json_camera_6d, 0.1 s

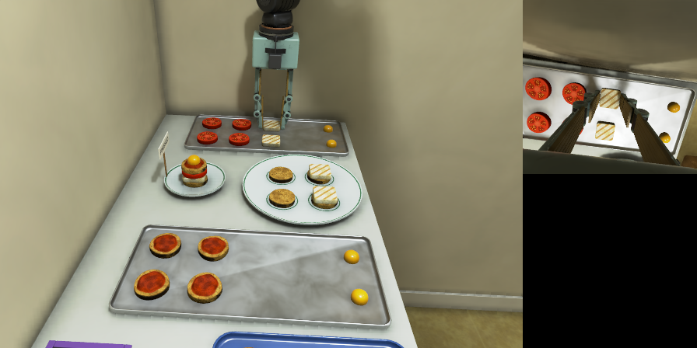R 31 -160 1132, -3 83 55, 100 5 -1, 50. Camera 521, 3 -83 -55
{"arm": {"position": [0.031, -0.160, 1.132], "rotation": [0.036, -0.549, 0.835, 0.999, 0.045, -0.013], "gripper": 0.050}}

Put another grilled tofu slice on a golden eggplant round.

{"arm": {"position": [0.031, -0.160, 1.132], "rotation": [0.036, -0.549, 0.835, 0.999, 0.046, -0.013], "gripper": 0.047}}
